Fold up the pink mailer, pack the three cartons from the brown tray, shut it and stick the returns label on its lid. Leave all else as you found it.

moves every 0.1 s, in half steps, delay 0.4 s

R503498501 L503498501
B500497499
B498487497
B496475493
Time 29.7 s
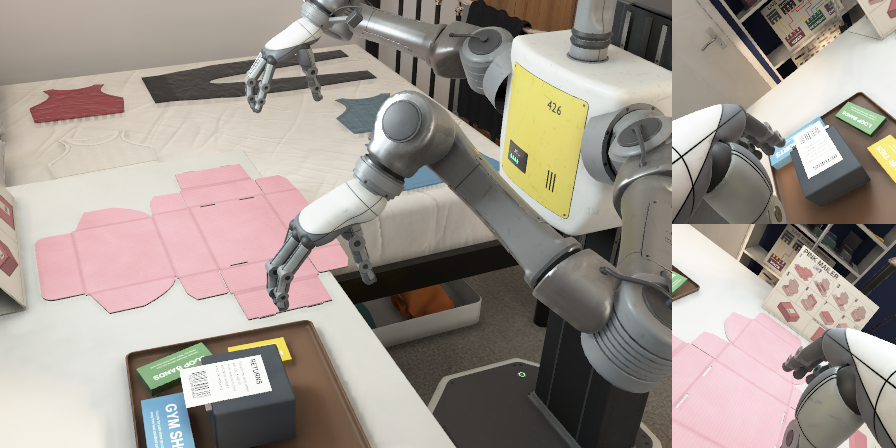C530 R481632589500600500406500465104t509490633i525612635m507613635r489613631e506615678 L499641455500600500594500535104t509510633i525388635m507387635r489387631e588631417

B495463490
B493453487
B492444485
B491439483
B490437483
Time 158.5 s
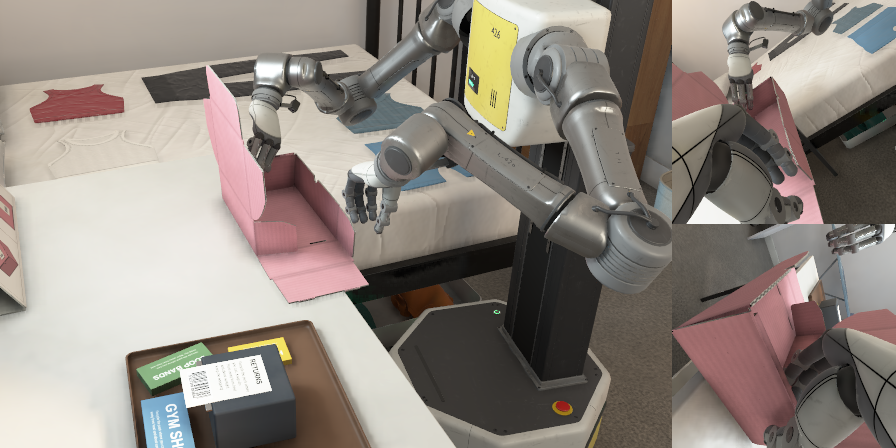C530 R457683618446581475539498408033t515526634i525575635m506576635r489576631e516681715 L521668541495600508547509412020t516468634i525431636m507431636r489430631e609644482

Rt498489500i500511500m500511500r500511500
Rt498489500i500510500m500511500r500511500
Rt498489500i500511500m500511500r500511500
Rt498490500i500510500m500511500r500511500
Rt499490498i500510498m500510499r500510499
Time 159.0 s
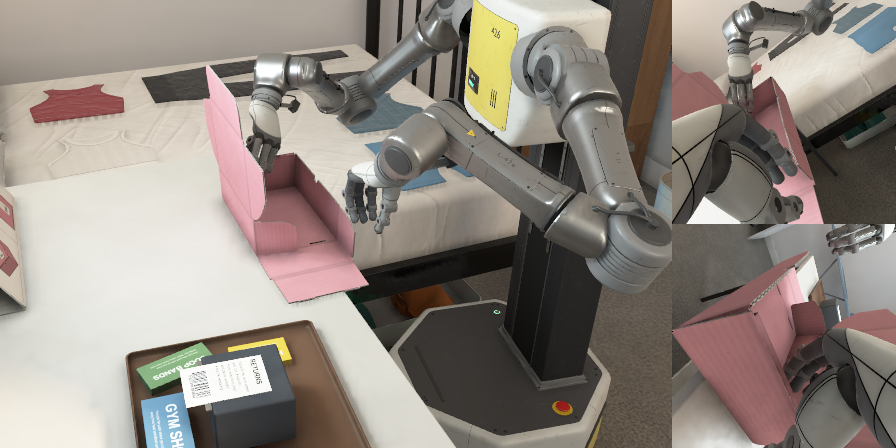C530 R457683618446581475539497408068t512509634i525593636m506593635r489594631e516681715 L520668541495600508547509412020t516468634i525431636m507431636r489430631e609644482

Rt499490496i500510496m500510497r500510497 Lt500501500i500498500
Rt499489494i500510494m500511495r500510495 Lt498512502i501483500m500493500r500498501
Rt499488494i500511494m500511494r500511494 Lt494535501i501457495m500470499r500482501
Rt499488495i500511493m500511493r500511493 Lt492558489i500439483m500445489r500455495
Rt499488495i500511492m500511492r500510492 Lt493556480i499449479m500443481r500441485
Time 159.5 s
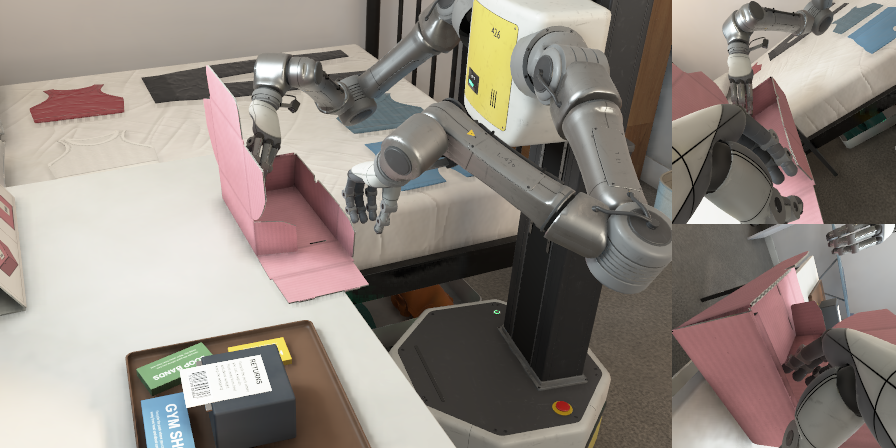C530 R457683618446581475539497408103t509492634i525611635m507611635r489612631e516681715 L520668541495600508547509412020t516468634i525431636m507431636r489430631e609644482

Rt499490493i500511491m500510492r500510492 Lt496536481m499458479r500451481
Rt499490491i500511490m500510491r500510492 Lt498517487i499486489
Rt499492492i500511490m500510491r500510491 Li500494495m500491493
Rt500494495i500508493m500509492r500507493 Lr500493494
Rm500505495r500506494 Lr500495495
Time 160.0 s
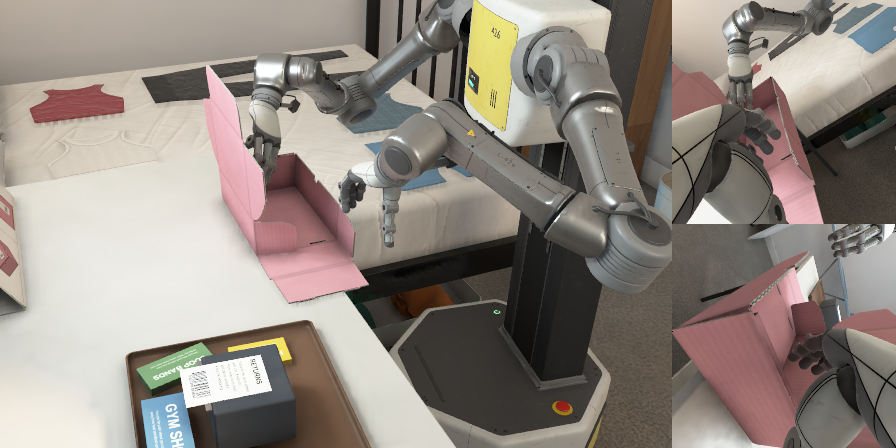C530 R457683618446581475539497408104t507473626i525627625m507628626r488628622e516681715 L520668541495600508547509412104t507523627i525371622m507379627r488388627e609644482

Rr500503497
R502498499503502497500i500499501m500499501r501500500 L505498503t500499500r501500500
R505498494515508489500r500499501 L516498505500502500500t500497503i500502502m500501501r500501501
R508496487526512481500i500497503m500498502r500498502 L528500508t500499500m500502502r500502502
R510494484529514480500t500501501i500499501m500499500r500498502 L532504509500504500500t500498501i500501501m500501501r500502502
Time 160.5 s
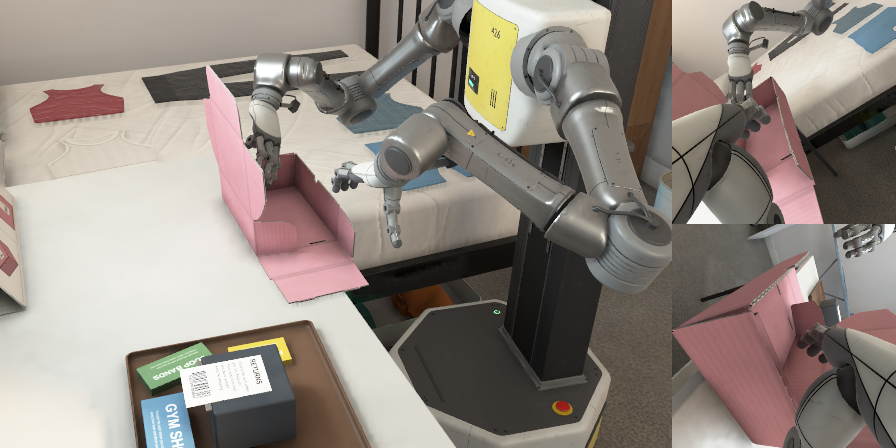C530 R457683618446581475539497408104t506461615i525642613m507642613r488642610e516681715 L520668541495600508547509412104t506539614i525358612m507357612r488358610e609644482

R510494484531512480500t500500499m500499500 L530506509t500500499r500501500
R508496485531510478500t500501500i500497502m500497503r500497503 L528508510500504500500t500499500i500502502m500503503r500502502
R508498485531510478500t500503502i500495505m500496505r500495505 L525510507t500497502i500502502m500502501r500503503
R508498485531508478500t501505504m500496505e463464436 L525514505499504498500t500499500i500500501m500500501r500500501
R507498483531506478500t501506504i500495505m500495505r500495504e464460438 L523520505t500499501i500502503m500502503r500502502
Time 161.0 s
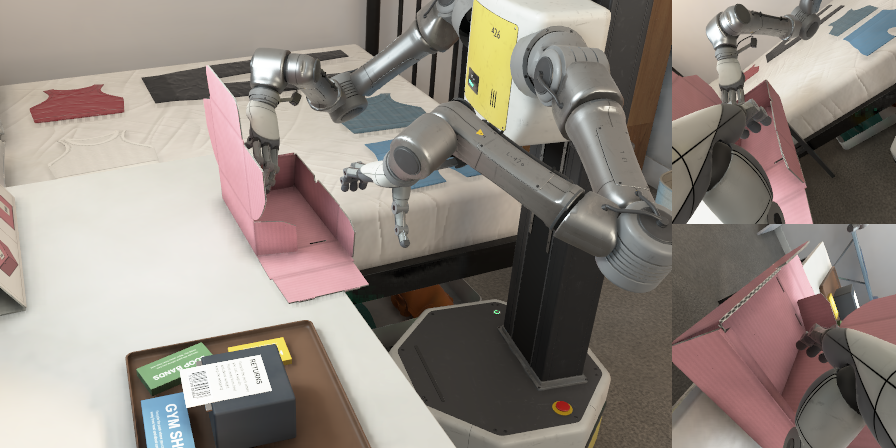C530 R458684616454589492533508406104t506461615i525640615m507641614r489641610e509676709 L525668542496600508545509411104t506537616i525360614m507359614r489359611e614644482

R507498483527504479500t500504504m500496504r500497503e462450453 L518524505500502500500t500498501i500502501m500501500r500503502
R507498487522504483500t500503505i500495504m500494505r500495504e463444470 L514526504500502500500t499494504i500504502m500503501r500504503
R505498490515502483500t500504505m500496503r500497503e469448480 L512530505500504500500t500499500i500503502m500503502r500502502
R503502491512502484500t500506503i500495502m500497500r500495504e476454484 L509534503t500499501i500500501m500500501r500501502
R501508491508500485500t500500499i500499501m500499501r500499501e483466486 L507538502t499497502i500502502m500501501
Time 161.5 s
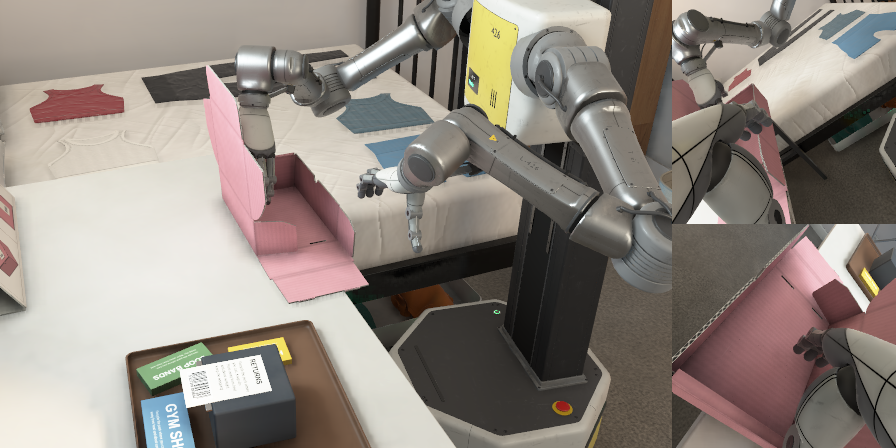C530 R461684613474594522529529409104t506466619i525635620m507636620r489635616e498666694 L532672543496600508542509410104t506534618i525361616m507360616r489361613e620645483

R500512494503500489500t500503501i500497503m500496503r500497502e490480488 L503542501t500501499i500501501m500501501
R499516498501500491500t500503502i500497503r500497502 L496550499m500503503
R500518500 L481546493t500502498
R500518500499500498500i500497501 L451524484
R500514500t499505502i500496502m500498501 L425504482
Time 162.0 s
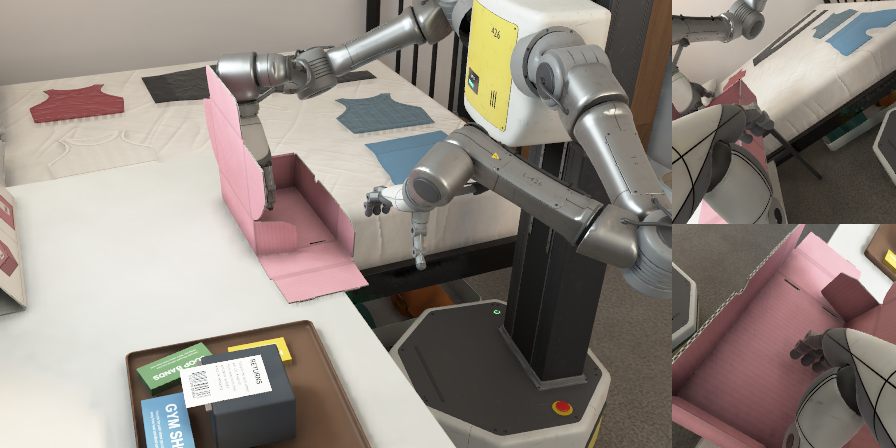C530 R462685610489592537533538414104t507472624i525628624m507630623r489629621e490653688 L534681543496600509541509409104t507531620i525364618m507363618r489365616e624649486

Rt499505502i500496502r500494504 L417496495i500501501
Rt499505502 L419494511r499501500
Rt499505502 L421492523
Rt499505502 L425490530t500500503i500502502m500502502r499502501
Rt499504502 L437490539t500497502i500502501m500501501e423524522
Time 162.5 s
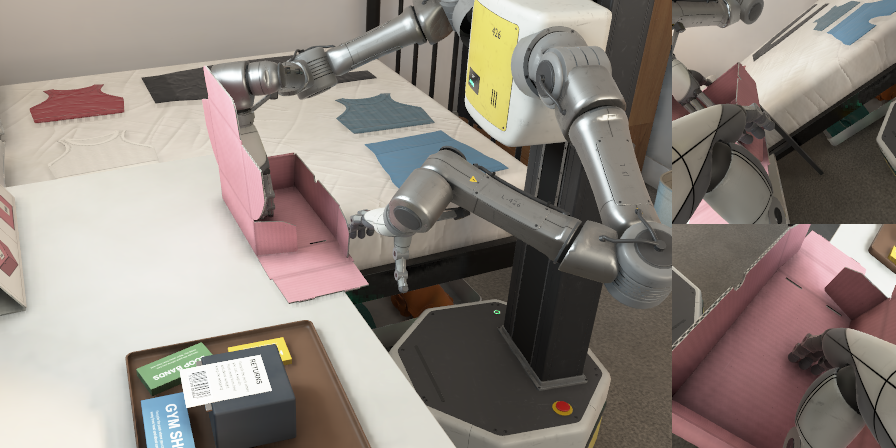C530 R462689609493593537534537414104t507474626i525624627m507624626r489626623e490653687 L524690540497600509541509409104t507531620i525365619m507366620r489365617e616655487

Rt499504502 L450490547499500503500t499493504i500504502m500502501r500502502
Rt499504502 L466492559t499487507i500507503m499503501
Rt499504502 L484494568t498485508i500509504m500504501r500504503
Rt499505502 L508496573t498478509i500511505m500507502
Rt499505502 L520486565t497479507i500509504r500502502
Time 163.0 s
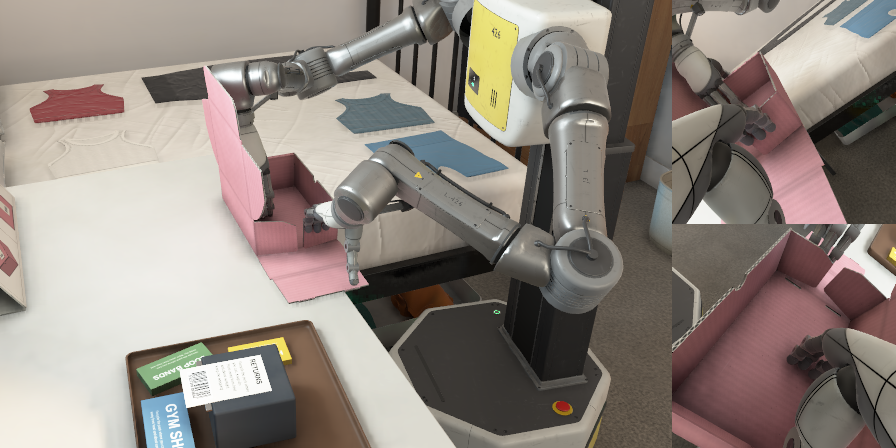C530 R462689609493593537534537414104t507476626i525621629m508624627r489620627e490653687 L504689546497600508540509409104t506531622i525368621m507368622r489367618e593660490

Rt499505502 L513456534t497484504
Rt499504502 L496432495t497523490i501488496m500496500r500502502
Rt499504502 L487438452t497523491i501490499m500498503
Rt499505502 L486458421499500498500t497521491i501487496m500497501r500499500e505462477
Rt499505502 L482478403494500495500i500497499
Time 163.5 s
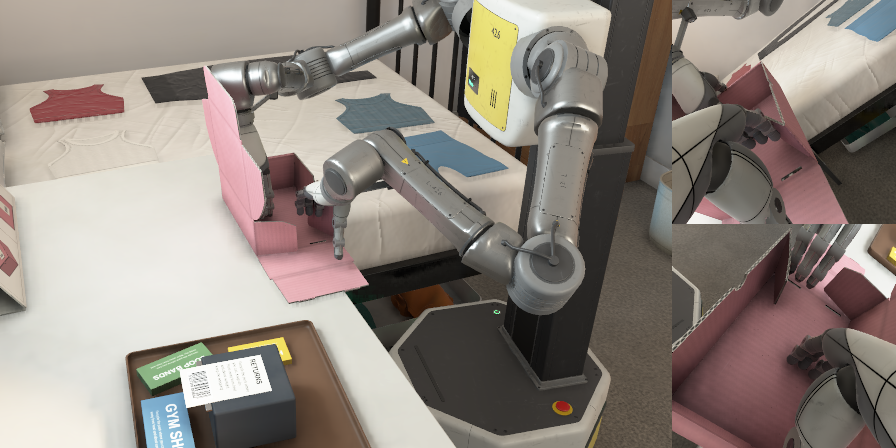C530 R462689609493593537534537414104t507475626i525621629m508625627r489620627e490653687 L502687563496600508541508409104t509506634i524382628m507375624r489371621e584665495

Rt499505502 L475492401490500495500i500500499r500499499
Rt499505502 L472502412483500493500
Rt499505502 L474516439481500491500
Rt499504502 L479544481486500496500
Rt499504502 L482562522492500502500
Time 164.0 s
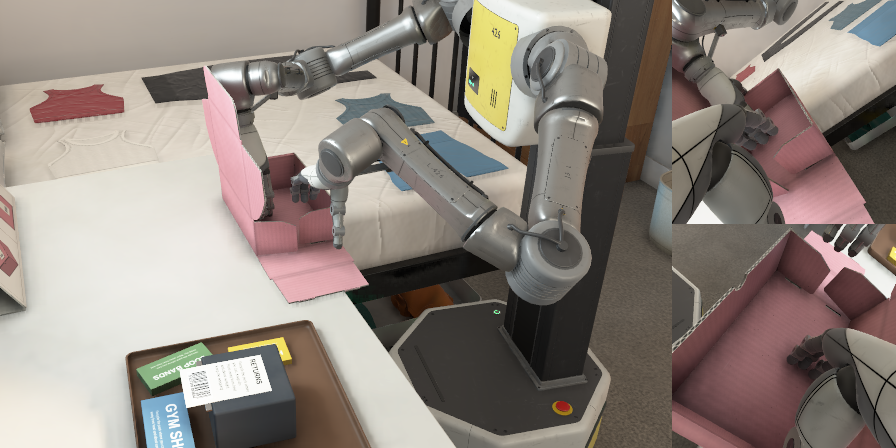C530 R462689609493593537534537414104t507475626i525621629m508625627r489620627e490653687 L499675549497600506540507409104t507524626i525370625m507372626r489371622e583655490

Rt499505502 L485552553492500513500
Rt499505502 L482530569489500524500
Rt499505502 L478514576487500531500
Rt499505502 L472508572487500531500
Rt499505502 L458506559489500526500
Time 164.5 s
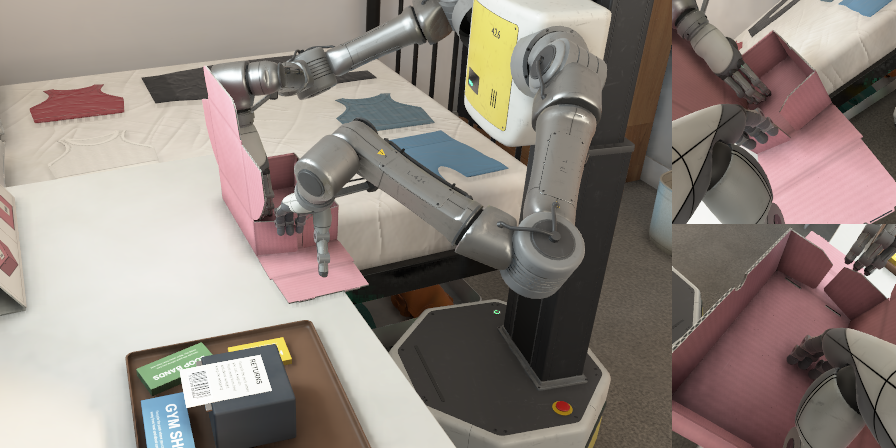C530 R462689609493593537534537414104t507474626i525621629m508625627r489620627e490653687 L493683537501600495540495409104t507525626i525372625m507372625r489372622e579653490

Rt499504502 L457494543491500519500r499498499
Rt499504502 L479458521495500512500r499498499
Rt499505502 L513428502501500502500r499498499e488474487
Rt499505502 L545428482506500492500e510462472
Rt499505502 L569444468509500482500e532456463
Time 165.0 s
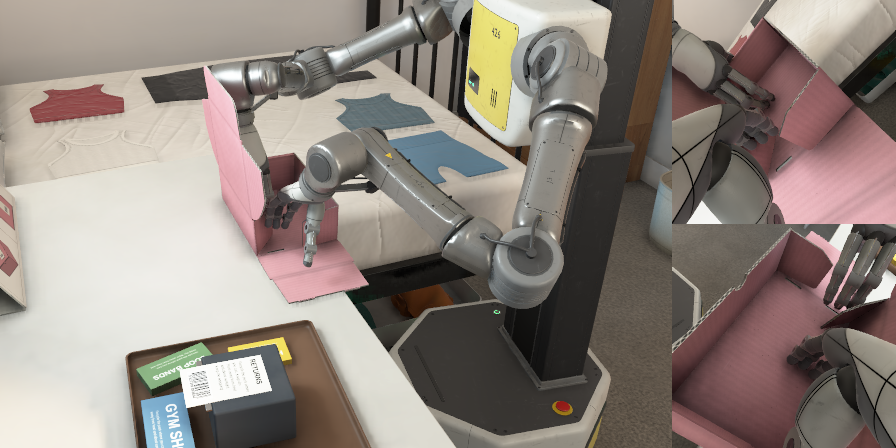C530 R462689609493593537534537414104t507475626i525621629m508625627r489620627e490653687 L484688553479596484542495409104t507525626i525372625m507372625r489373622e575663497

Rt499505502 L584462455509500476500e555454455
Rt499505502 L593478450511500476500e573462458
Rt499505502 L596494445513498481500r500501500
Rt499504502 L596506445517494486500
Rt499504502 L595516443520490491500
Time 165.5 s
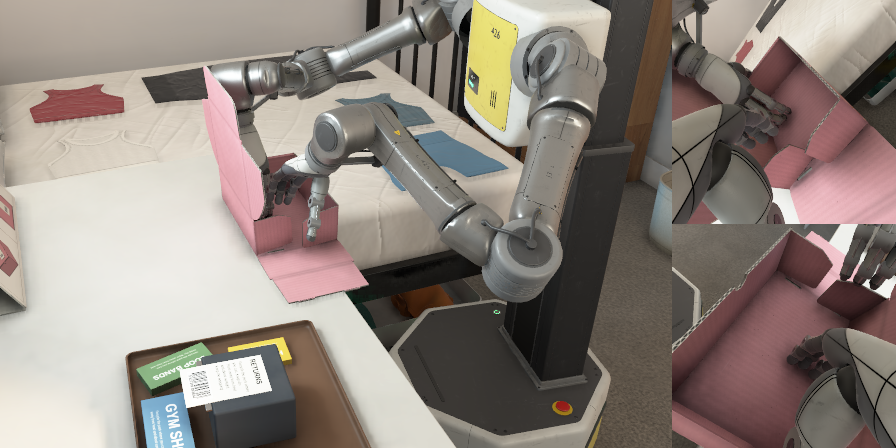C530 R462689609493593537534537414104t507475626i525621629m508625627r489620627e490653687 L489674552480597486542495409104t507525626i525372625m507372625r488371621e575657493

Rt499504502 L597524440524486497500e646498498
Rt499505502 L595536441525484500500e653518519
Rt499505502 L593546441526482504500e651534539
Rt499505502 L587556443526480509500e642548558
Rt499505502 L574556449522480510500e618546563
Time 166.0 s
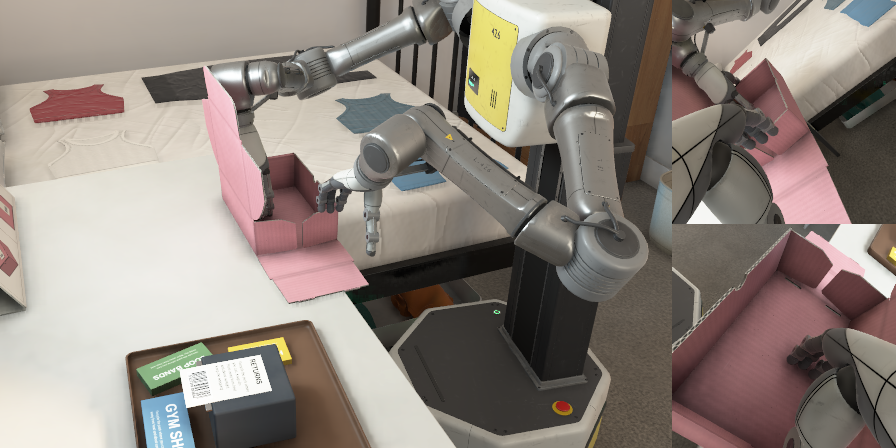C530 R462689609493593537534537414104t507474626i525621629m508625627r489620627e490653687 L515673538493600499545502411104t507525626i525372625m507372625r488372621e604649484

Rt499505502 L543534472513488507500
L516512491
hold
Rt499504502
Rt499504502 L501514502501498502500t500503499i500499499m500499499r500499500
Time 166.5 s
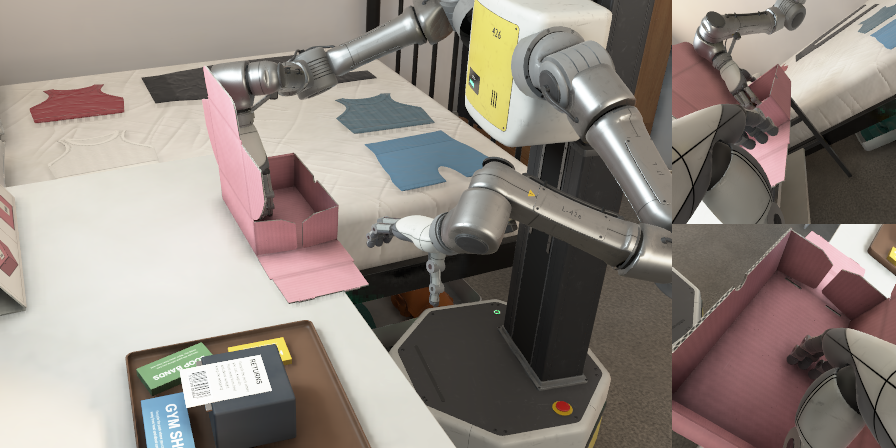C530 R462689609493593537534537414104t507475626i525621629m508625627r489620627e490653687 L537685523484596520558526423104t507525626i525372625m507372625r488372621e642659496

R501510504t499505502 L503556501504496511500
Rt499505502 L504596499507494521500t500503499m500498499r500498499
R503514501t499505502 L501612497506492527500i500499499
Rt499505502 L497602497504492526500
R501514504t499505502 L491574497503496516500
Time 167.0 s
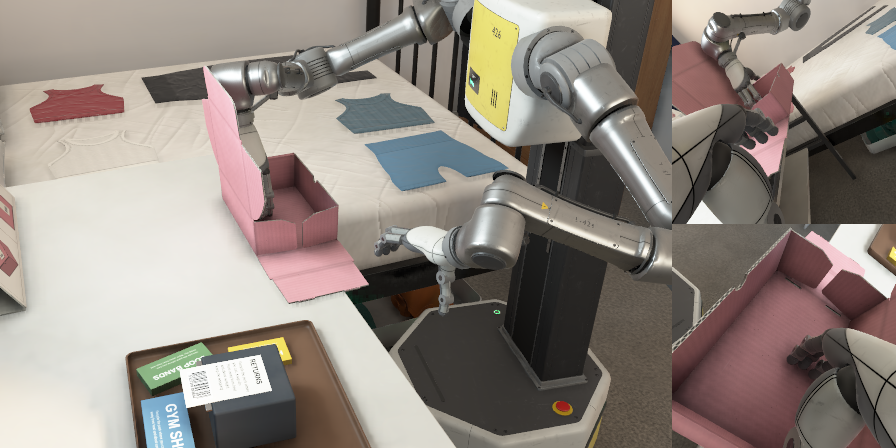C530 R462689609493593537534537414104t507474626i525621629m508625627r489620627e490653687 L539687522482596522559529424104t507525626i525372625m507372625r488372621e645660498

Rt499505502 L477544501500498508500
Rt499505502 L454518514499498504500
Rt499505502 L439500527
Rt499505502 L449488524
Rt499504502 L468476518
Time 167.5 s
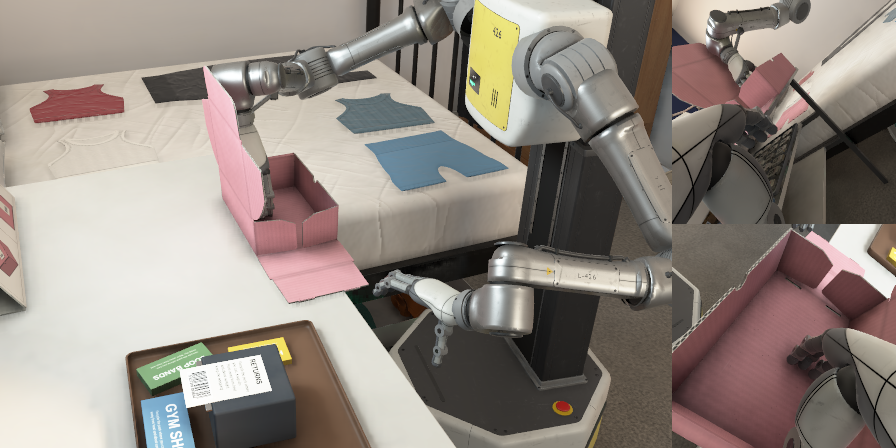C530 R462689609492593536534537413104t507475626i525621629m508624627r489620627e490654687 L537712522462589526555544430104t507528625i525371623m507370624r488370620e650677515

Rt499504502 L486450515m499500500
Rt499504502 L491428511t500498500i500502501m499502501r500501501
Rt499505502 L490424514500502500500t500497501i500501500m499501500
Rt499505502 L487428519499506498500t499492504i500504502m499503501r500505504
Rt499505502 L484430524499510498500t499482507i500510505m499506502
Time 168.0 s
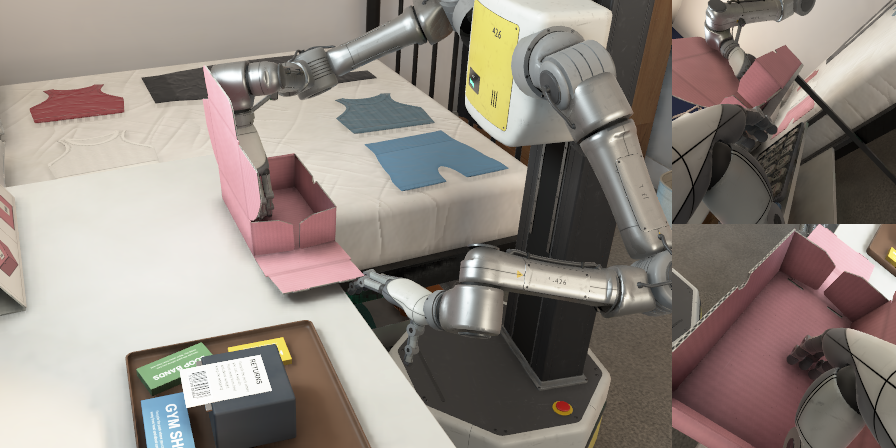C530 R462689609492593536534536413104t507475626i525621629m506624626r489620627e490654687 L526712526460588526555545430104t507528625i525370623m508370624r488370620e641682514

Rt499505502 L482430529499512498500t499481506r500506504
Rt499505502 L479434532497514497500t499475506i499512505m499506502r500503502
Rt499504502 L474438538497514497500t498485502i499507502m499503501r500502501
Rt499504502 L469442541494514495500t498481501i499512505m500508504r500504502
Rt499504502 L466446546492514496500t497492499i500507503m500505503r500506504
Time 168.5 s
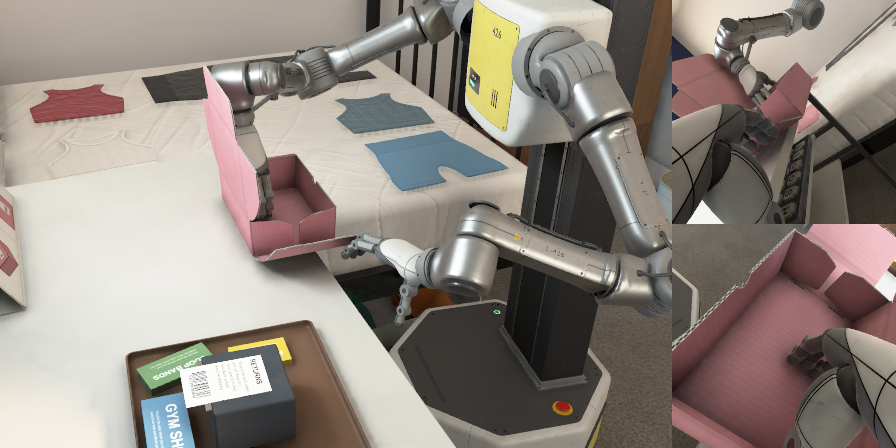C530 R462689609492593536534537413104t507475626i525621629m506625626r489620627e490654687 L523694530462589526552544427104t508519629i525375626m507375626r488374624e637676506

Rt499505502 L461452550492514494500t497490499i500508503m500505503
Rt499505502 L458458553492514494500t497491501i500510504m500508504r500506504
Rt499505502 L454464554490512495500t497501502i500504504m500505504r500505502e401484485
Rt499505502 L452470555488512495500t497506501m500502503e400488494
Rt499505502 L454478552490510495500t496512500i501496500m500498501r500503501
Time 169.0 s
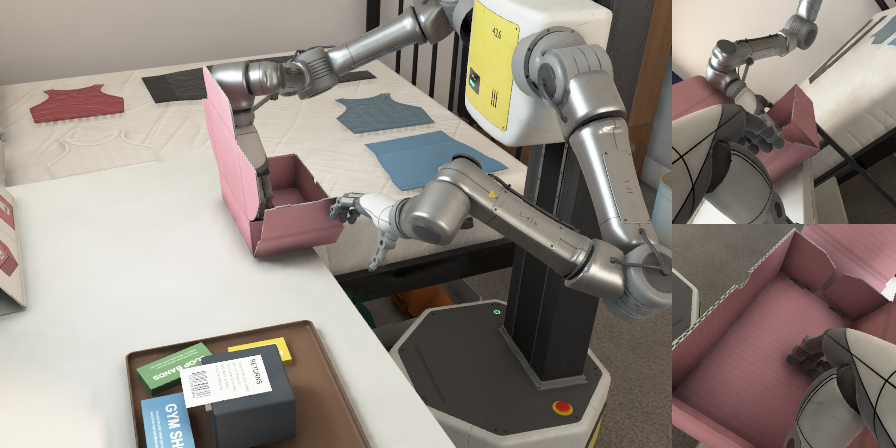C530 R462689609492593536534537413104t507474626i525621629m506625626r489620627e490654687 L516678540469591526544538419085t512490635i524392633m507387631r488380627e621669496

Rt499505502 L457486549492506494500t498512498i501497499m500499500r500505501
Rt499504502 L460494546493504492500t498511497i501497498m500500499r500506500
Rt499504502 L461498542494504489500t499508498i500496499m499502500r500502500
Rt499505502 L466500538496502493500t500502499i500497499m499503500r500503500
Rt499505502 L468506531t500496500i500498499m500502500r500505500
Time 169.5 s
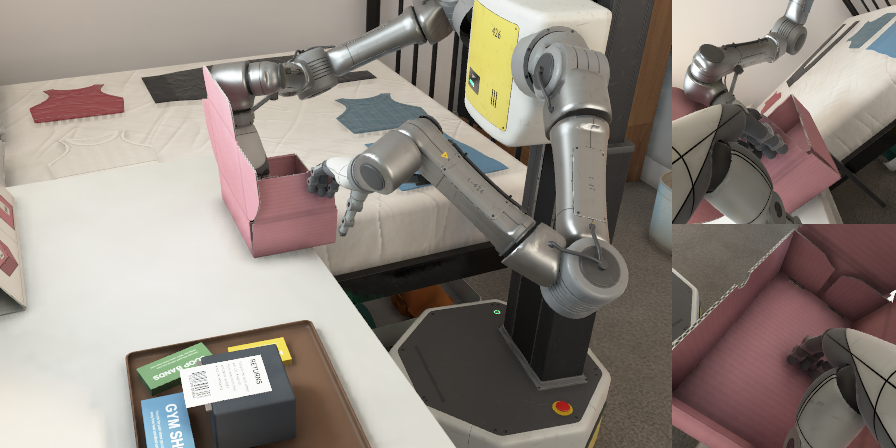C530 R462689609492593536534537413104t507475626i525621629m506625626r489620627e490654687 L504670554477595520536527411082t511493636i524397637m507393636r489387631e595664492

L474514525500500500500t500483501i499507500m500505500r500507500
L477522520t500479501i499509501m500506500r500506500
L476524518499498503500t501470498i499516500m500511499r500505500
L478524515495498504500t500479497m500509499r500506500
L481524512491498505500t498511498i500499498m500504500r500506500
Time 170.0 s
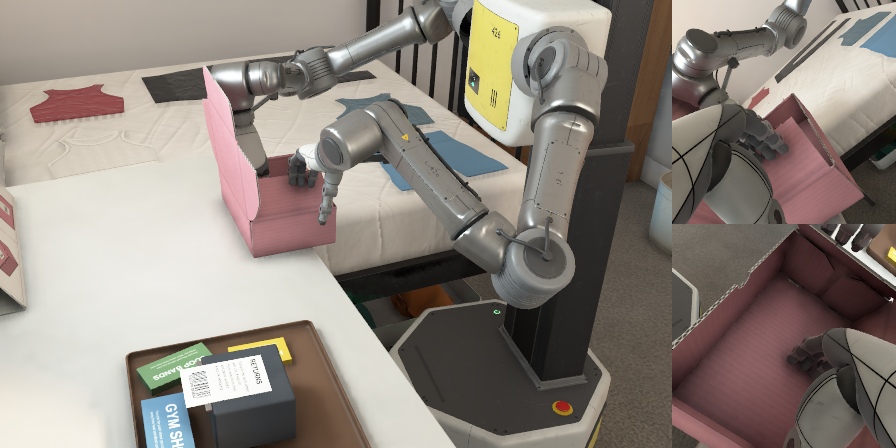C530 R462689609492593536534537413104t507475626i525621629m506625626r489620627e491654687 L494669563484597516535521409088t510502634i525399636m506396635r489394631e578662495

L484520509492500507500t497520500i500492499m500499501r500503500
L491512505493500504500i500490499
Lt499507500i500493499
Rt499505502
Rt499505502
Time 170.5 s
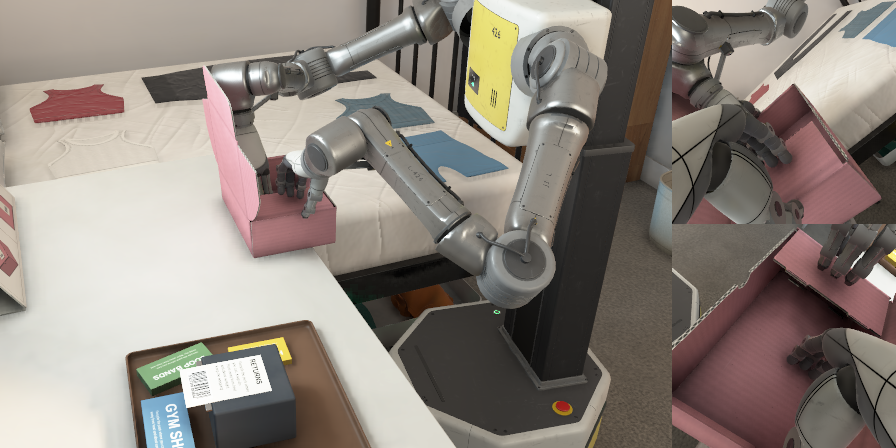C530 R462689609492593536534536413104t507475626i525621629m506625626r489620627e491654687 L488676567483598514535519408048t515474633i525413636m506407635r489404631e573665499

Rt499505502 L499502503t500498500i500505501m500502500r500502500
Rt499504502 L492512500497502505500t500495500m500501500
Rt499504502 L485520500494504508500t501488500i500509501m500503500r500505500
L485520498490504509500t501479498i499513500m500506499
Rt499505502 L484516497491502511500t501480497i499514499m500507499r500505500
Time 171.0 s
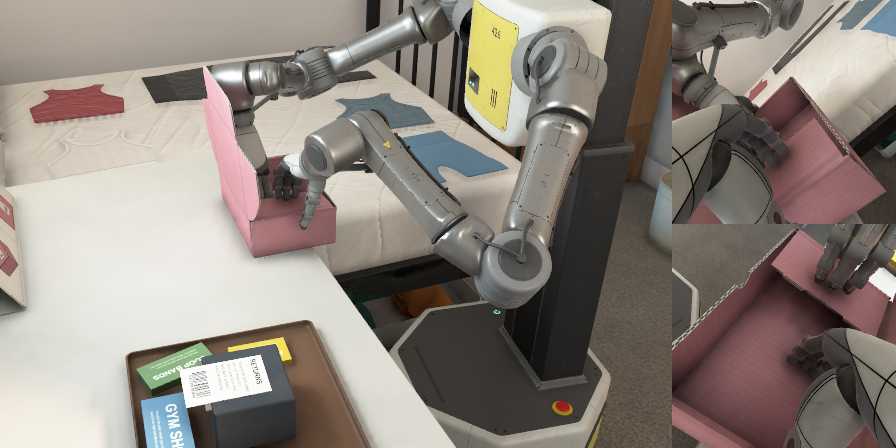C530 R462689609492593536534537413104t507475626i525621629m506625626r489620627e491654687 L487677568481598511535517408073t512493634i525402634m506405635r489405631e573666500

Rt499505502 L484514497489500512500t501478495i499517498m500510499
Rt499505502 L484510495487498512500t500489498i500511499r500507500
Rt499505502 L482508495486498515500t499496500i500506500r500509500
Rt499505502 L480508498486498515500t498499500i500501500
Rt499505502 L485508498484496516500t498501500i500499500m500499500
